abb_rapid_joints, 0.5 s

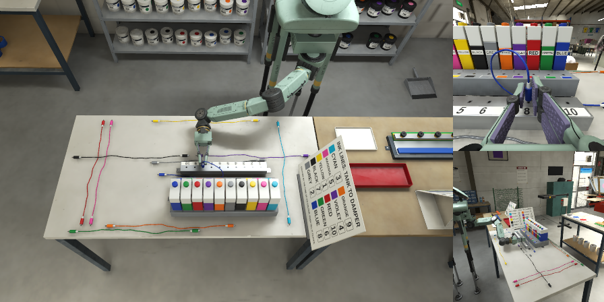R joints 35 103 122 72 -33 -94 64, 736 -562 73, 100 -1 -10, -1 -100 0, 12. Torso joints 611. Base. Camera 1482 -511 1434, -51 4 -86, 3 100 3
MoveAbsJ [34.6,103.5,122.2,72.0,-32.8,-93.6,64.3], vmax, fine, tool0;
g_MoveTo 12.3;
Set_torso [610.6];
Set_base [0.0,0.0,0.0];

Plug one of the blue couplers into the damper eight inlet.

MoveAbsJ [34.8,102.8,122.3,71.9,-32.9,-93.7,64.3], vmax, fine, tool0;
g_MoveTo 0.0;
